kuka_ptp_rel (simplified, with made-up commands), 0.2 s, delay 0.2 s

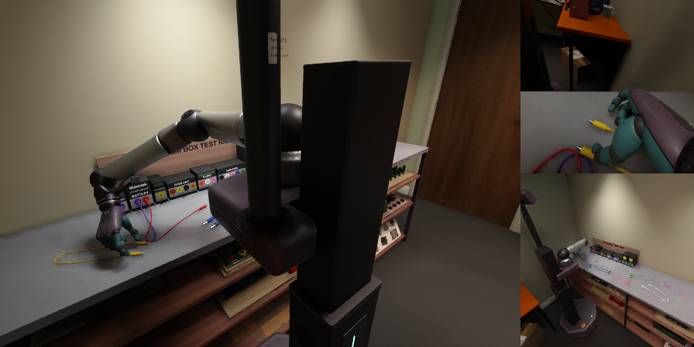R joints -14 94 60 51 -36 85 -93, 407 340 32, -17 -30 -94, -88 47 0, 41, tips 15 7 121, 15 83 118, 6 43 74, -10 40 66, -21 39 60. Torso joints 807. Base. Camera -328 346 515, 76 -52 -38, -58 -82 -3

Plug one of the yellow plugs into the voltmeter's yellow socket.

PTP_REL {A1 -2.29, A2 0.80, A3 0.17, A4 -4.00, A5 0.39, A6 1.48, A7 -0.71}
GRIP(16.2)
SET_thumb({thumb_x 1.0, thumb_y 7.3, thumb_z -0.4})
SET_index({index_x 0.5, index_y -7.8, index_z 0.1})
